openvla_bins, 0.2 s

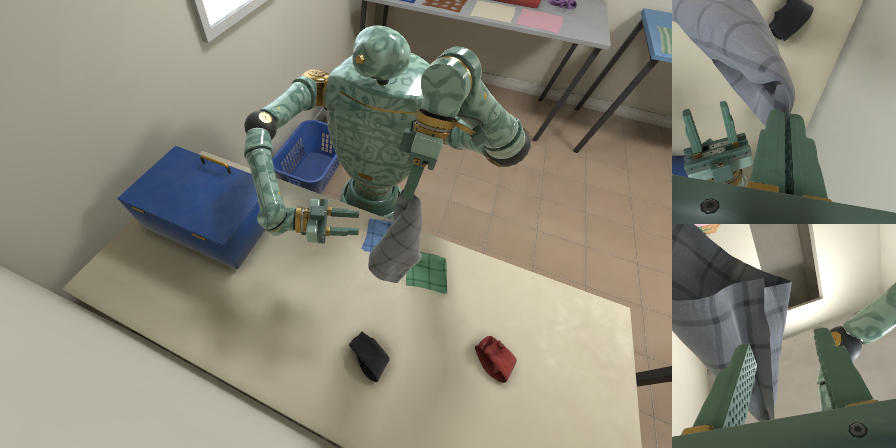R 48 -3 808, 100 6 -1, 5 -82 56, 45. L 146 -66 614, -19 81 55, -29 49 -82, 2. Base. Camera 960, 1 -56 -83

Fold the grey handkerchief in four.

133 128 131 128 125 123 103 130 123 131 128 133 132 0 128 128 128
